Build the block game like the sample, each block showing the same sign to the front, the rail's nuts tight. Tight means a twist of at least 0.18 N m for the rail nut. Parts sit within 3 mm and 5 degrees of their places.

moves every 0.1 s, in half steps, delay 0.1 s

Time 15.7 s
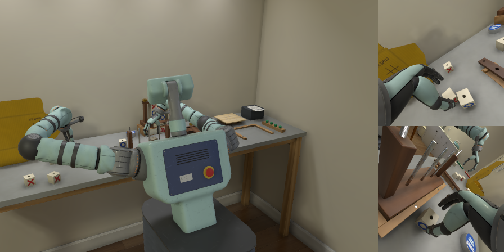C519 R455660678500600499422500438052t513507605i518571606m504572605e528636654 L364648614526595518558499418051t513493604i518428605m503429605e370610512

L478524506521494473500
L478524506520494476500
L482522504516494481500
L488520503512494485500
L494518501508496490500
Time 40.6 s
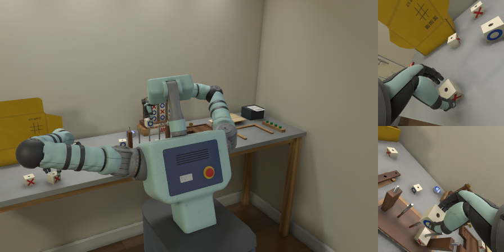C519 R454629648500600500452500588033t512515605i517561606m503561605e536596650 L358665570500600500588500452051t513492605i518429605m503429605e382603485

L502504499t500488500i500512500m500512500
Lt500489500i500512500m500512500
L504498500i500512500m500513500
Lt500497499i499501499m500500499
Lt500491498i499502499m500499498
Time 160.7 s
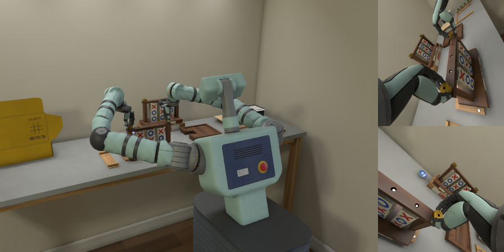C519 R477632660500600501481499598019t514524604i518555605m503556605e554604651 L430633634500600500450500413018t513476604i517443605m503447605e422615547

R506494499500538500500t499508498i499495499m500497499 L504496500500538500500t500492498i500508498
R506494499t500503500i500499500m500499500 Lt500497500i500503500m500501500
R504496500498496501500t499500500i500501500m500501500 L506496499500496500500t500501500i500499500m500499500
R503498498497458499500t500500499i500502500m500502500 L505496497500458500500t500501500i500499500
R503498498499422498500t500499499i500503500m500503500e532568548 L503496498498422501500t500501500i500498500m500498500
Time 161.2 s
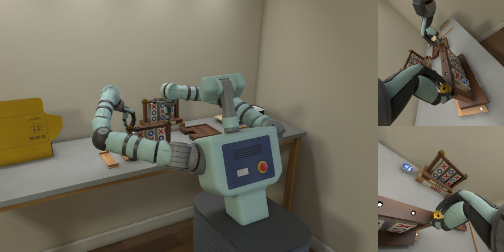C519 R477632660500600501485499599022t514522605i518556605m503557605e553603650 L431633634500600500447500415022t513478605i518442606m503445605e422615548

R505496497498408501500t500498500i500503500m500503500 L504496500500408500500t500502500i500498500m500497500
R506498499498406501500t499497500m500503500 L504496500500406500500t500504500i500496500m500496500
R504498500500406500500 L503498498500408500500t501504500i500497500
R502498499500406500500t499498500i500501500 L502498499502406499500t500502500i500499500m500497500
R502498499498406501500t499498500i500502500 L502496499502406499500m500498500
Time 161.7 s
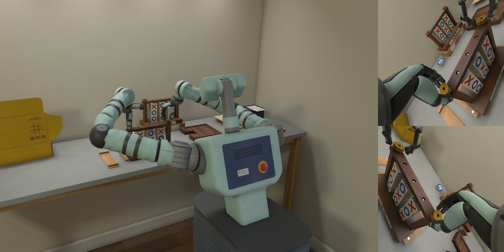C519 R477632660500600501414500550028t514519604i518559605m503561605e563621660 L431633634500600500533500406030t513482605i518438606m503441605e423609542

R503498498498406501500e494548499 L503496498500406500500
R503496498500406500500 L503496498498406501500m500499500
R504498500500406500500 L502496499500404500500
R504498500500406500500 L503496498500404500500
R503496498501410502500t499503500i500498500m500498500 L504496500498410501500t500496500i500505500m500502501
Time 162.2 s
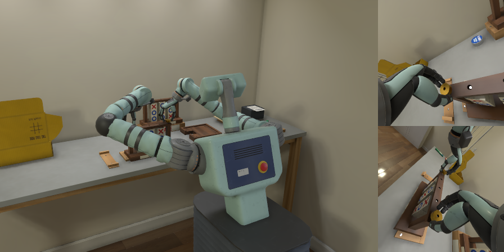C519 R477632660500600499407500463030t513518604i518561605m503561605e558627658 L430633634501600500595500469031t513482605i518439606m503439605e427600556

R503496498501434502500t499508500i500493500m500492500 L504494500498434501500t500491500i500507500m500508501
R503498498501460502500t500507500m500494500 L503494498498458501500t500494500i500507500m500511500e528464530
R505498497500482500500t500504500i500499500m501500500 Lt500501499i500507499m500507499
R503496498502500499500t501507498i499498499m500501499 L503496498500498500500t501496499i500504499m500501499e507492507
R501498497502514499500t501511497i499496499m500499499 L503498498500512500500t501490498i500506498
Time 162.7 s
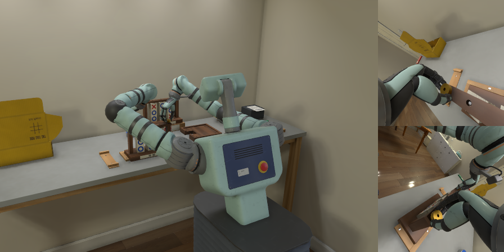C519 R477632660500600499425499434022t513522605i518556605m503557605e552622654 L431633634500600500600500503021t512480605i518445606m503448605e433591562

R503496498500526500500i500495499 L503496498500526500500t501487497i499506498m500500499
R503496498500554500500t501512497i500494499m500497500 L503498498500554500500i499507498m500501499
R501498497500580500500i500493498m500497499e536530525 L502498499500580500500t501490498
R501496497501588502500t502512497m500497499 L502496499502588499500i500509498m501502500
R501496497501590502500i499493498 L501496497502590499500t501489497i500510497m501503499
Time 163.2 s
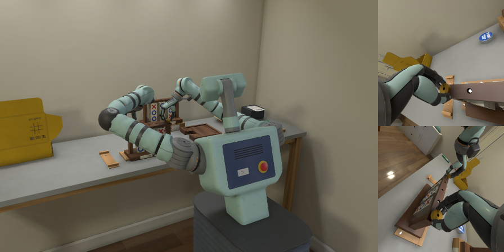C519 R477633660500600500401500484019t511523604i518555605m503554604e561628659 L431633634500600500586500449020t513478605i518444606m503446605e426600551

R501496497500590500500t503512497 L502496499500592500500t501488497
R501496497500590500500 L502496499500592500500t501487497i499511497
R502496499500590500500e492464495 L503496498500592500500
R502496499500590500500 L503496498500592500500m500503499
R502496499500590500500 L502496499502592499500
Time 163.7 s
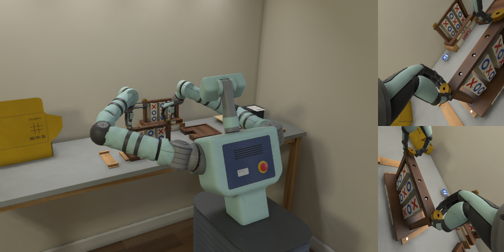C519 R477633660500600500424500565019t511523604i517555605m503554604e562618660 L431633634500600500515500401019t513477605i517444606m504446605e423608540

R502496499500592500500 L502496499502592499500
R502496499500592500500t505513497 L502496499500592500500
R503496501502586499500 L504496500500588500500
R503494501502562499500 L504496500501564502500
R502494499502538499500t504509498i500495499 L504496500501536502500t501491497i500509497m500502499
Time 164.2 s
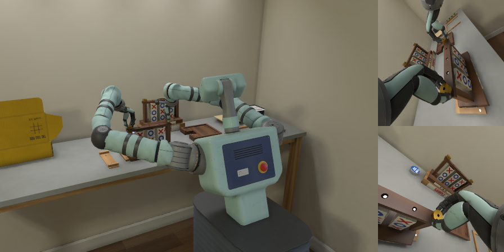C519 R477633660499600500492500600019t511523604i517555605m503555604e552602649 L431633634500600501440501420019t513477605i517444606m503447605e422614549

Rt501503500i500498500m500499500 L504496500498514501500t500497499i500503499m500501499
R503496498500496500500t500499500i500500499m500501500 L503496498498496501500t501500500i500499500m500499500
R503496498500460500500t500499500i500501500m500501500e519542531 L503496498500458500500t500501500i500498500m500498500
R503496498500424500500t500498500i500502500m500502500 L503496498500422500500t500501500i500498500m500498500
R505496497500408500500t500498500i500502500m500502500 L503496498500408500500t500502500i500497500m500497500
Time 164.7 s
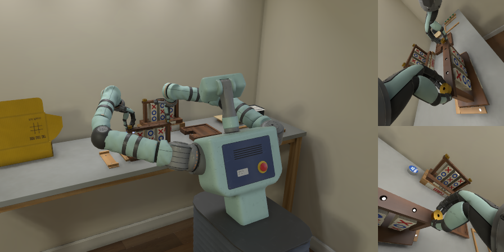C519 R476632660500600500469499595023t511521605i518557605m503557605e555607653 L431633634500600500462500407023t512479605i518442606m503445605e422612544

R505498497500406500500t500497500i500502500m500503500 L503496498500406500500t500505500i500495500m500494500
R504498500500406500500t500497500 L503496498500406500500t500504500i500496500
R504498500500406500500i500501500 L502496499500406500500t500502500i500498500
R503498498500406500500t501499500i500501500 L502496499500406500500i500500499
R503498498500406500500i500501500m501501500 L502496499500406500500
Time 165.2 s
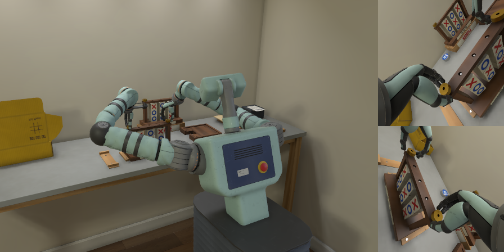C519 R477632660499600500406499534029t511518604i518560605m503560605e563624661 L431633634500600500549500413032t512483605i518438606m503439605e423606543

R503498498500406500500i500501500 L502496499498404501500i500501500
R504498500500406500500e468516482 L504496500498404501500
R504498500500406500500t501499500 L504496500499406503500
R503498498500410500500t501503500i500498500m500498500 L503496498499410503500t500496500i500503500m500502500
R503496498501434502500t501509500i500493500m500492500 L503494498498432501500t500491500i500508500m500508500
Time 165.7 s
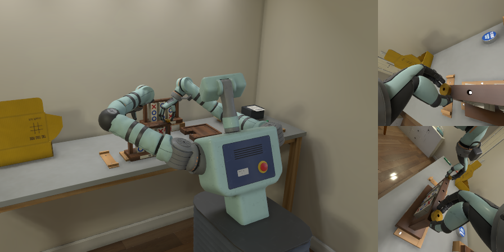C519 R477633660500600498415499448029t512518604i518560605m504560605e555625656 L431633634500600500599500485030t512482605i518440605m503439605e430595559

R503496498503460501500t500505500i500495501m500496501 L503494498500458500500t500495500i500505500m500504501
R505496497503480501500t500505499i500499500m500501500 L503496498500480500500t501495499i500503499m501500500
R502496496t500508498i500498499m500501499 Lt502491497i500504498m500499499
Rt501511497i500495498m500498499 Lt502488497i500506498m500501499
Rm500498499 Lt501489497
R502496496500502500500t501512497i500493498m500496499 Lt501489497i499508498m500503499
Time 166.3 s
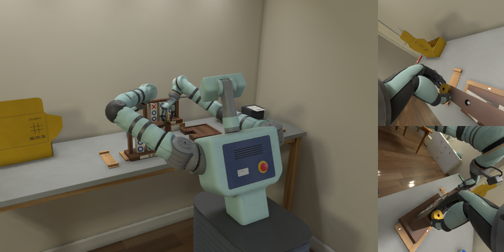C519 R477633660499600499426499433021t513523604i518556605m504557605e552623653 L431633634500600500600500504021t512477604i518444605m503443605e433592562

R502496496500512500500 L502496496500510500500i499509498
R503496498500526500500 L503496498500526500500
R503496498500552500500 L503496498500554500500
R502496499500578500500 L502496499500580500500
R502496499500588500500 L501496497502590499500
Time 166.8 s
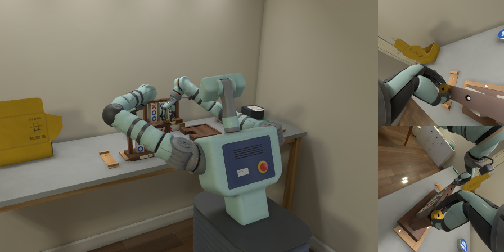C519 R477633660500600500409500458020t512523604i518556605m504556605e559627658 L431633634500600499596500473020t513477604i518444605m503444604e428599555

R502496499500590500500e526502515 L501496497502590499500
R502496499500590500500 L502496499500592500500
R502496499498590501500 L502496499500592500500
R502496499498590501500 L502496499502592499500
R502496499500590500500 L502494499502592499500
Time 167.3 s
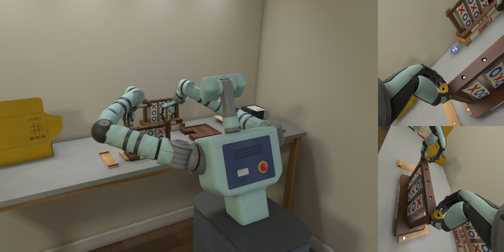C519 R477633660500600500409500542020t512523604i519556605m504556605e563621660 L431633634499600499541500409020t513477604i518444605m503444604e423608542

R503496501500590500500 L502494499502592499500
R503496501500590500500 L503496501501590497500
R504496500500590500500 L503494501499590498500
R504496500501586502500 L503494501500588500500t498490498
R506494501501562502500e461466460 L504494502502566499500
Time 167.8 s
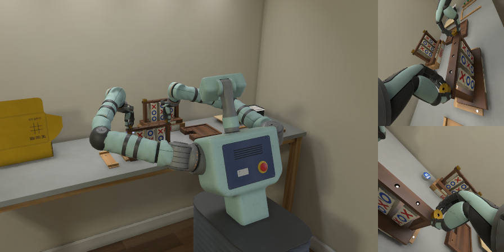C519 R477633660500600500473500596020t513523604i519556605m504556605e554603651 L431633634500600500457500410020t514477604i518444605m503444604e422614547

R506494501501536502500t501509498i499495499m500498500 L504494500502538499500t499492498i500506498
Rt500503500i500498500m500499500 Lt500497499i500502500m500501500
R504496500500496500500t499500500i500501500m500501500 L506496499498496501500t501501500i500499500m500499500
R503498501498460501500t500500499i500502500m500502500 L506496499497458499500t501501500i500498500
R503498498498424501500t500499499i500503500m500503500 L503496498500422500500t501502500i500498500m500498500
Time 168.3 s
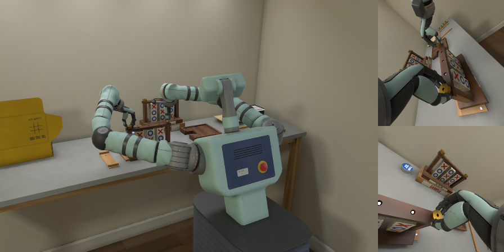C519 R476632660500600501491499600022t513521605i519556605m503556605e553603650 L431633634500600500441500419022t513478604i518443605m503443605e422614548

R503498498498408501500t500499500i500503500m500503500 L503496498500408500500t501502500i500497500m500497500
R503496498498404501500t500498500i500503500m500503500 L503496498500406500500t500503500i500497500m500497500
R503496498500404500500i500501500e530578529 L502498499500406500500m500498500
R504498500501406502500t500498500 L502498499500406500500
R503498501498406501500i500501500m500501500 L502496499500406500500t499501500
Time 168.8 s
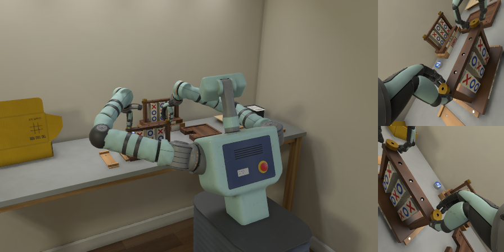C519 R477633660500600500418500557028t513519604i519560605m503560605e563622660 L431633634500600499525499403029t513481604i518439605m503440605e423608542

R504496500498406501500i499501500 L503494498500406500500t499501500e513470544
R503498498501406502500t500499500 L503496498500404500500
R503498498501406502500m500501500 L503496498501404502500t500501500
R503498498500406500500 L504496500498404501500
R503496498500412500500t500503500i500498500m500498500 L504496500498410501500t500497500i500503500m500502501
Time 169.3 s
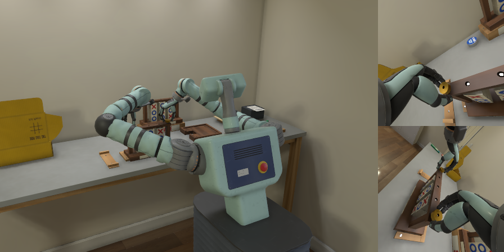C519 R477633660500600499405500470030t513518604i518561605m503561605e558627658 L431633634500600500592500461030t513482604i518439605m503439605e428598556

R503496498501434502500t500509500i500492500m500492500 L503494498499432503500t500491500i500509500m500507501
R503496498501460502500t500505500i500495500m500496500 L503494498498458501500t500495500i500505500m500504500e527468533
R505496497502482499500t500505499m500499500 L505496497500482500500t500496499i499503499m500500499
R505496497502498499500t501509497i500496498m500500499 L505496497500498500500t501492498i499505498m500500499e505494504
R503498498500512500500t501511497i500494498m500498499 L503498498500512500500t502490497i499508497e497504499
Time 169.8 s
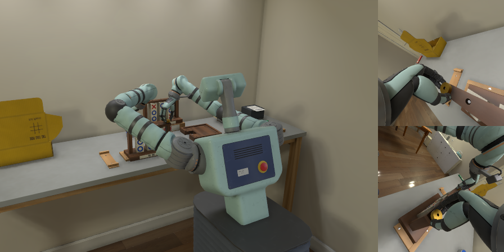C519 R477633660500600499427499432022t513522605i518557605m503557605e552622653 L431633634500600500600500505022t512477604i518442606m503443605e434590562

R503496498500526500500 L503496498500526500500
R503496498502554499500t501511497i499493498m500497499e527530521 L503496498500554500500t501490497i500510497m500503499
R503496498503580501500t501509498i499494499m500498500 L502496499500578500500i500510498
R502496499501588502500t502511498 L502496499500588500500t500491498
R502496499498590501500t502511497i500493498m500498499 L504496500500592500500
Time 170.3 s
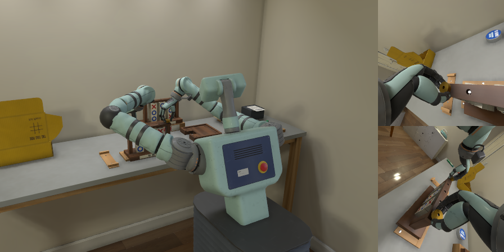C519 R477633660500600500403500474020t512523604i518556605m503556605e561627659 L431633634500600500591500458019t513475604i518442605m503445604e427600551

R502496499498590501500 L504496500500592500500t500495499i499508498m501500500
R502496499500590500500e506476501 L504496500499592498500t501495499m501501500
R503496501500590500500 L504496500499592498500t501493498i499509498
R501496502500590500500 L504496500502592499500t501494498i500508498
R503496501501592502500 L504496500502592499500t501492498i500508498m500502499
